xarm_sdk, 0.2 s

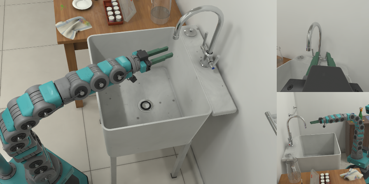R 573 -314 1088, 87 -49 -2, -49 -87 0, 26. Camera -190 -594 1932, 52 26 -82, 53 -84 7
arm.set_servo_cartesian([572.7, -313.7, 1087.8, -175.8, -88.8, -33.5])
arm.set_gripper_position(271)

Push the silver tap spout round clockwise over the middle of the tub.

arm.set_servo_cartesian([555.0, -308.6, 1088.8, -180.6, -88.3, -29.2])
arm.set_gripper_position(696)
